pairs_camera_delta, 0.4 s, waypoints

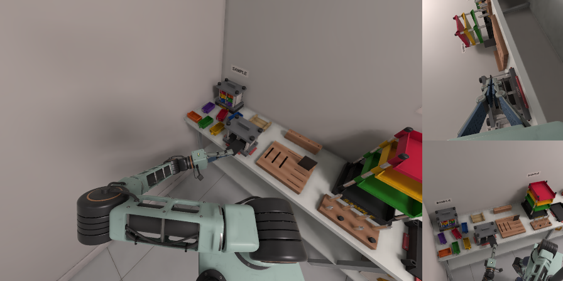R 89 63 701, 96 -21 17, 0 62 78, 1. Base. Camera 647, 0 -63 -78

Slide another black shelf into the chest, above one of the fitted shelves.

position x=+31 y=-25 z=+20 rotation rx=+0.0 ry=-0.3 rz=+0.0 grip=-1 | base forward=+0 left=+0 turn_left=+0.0
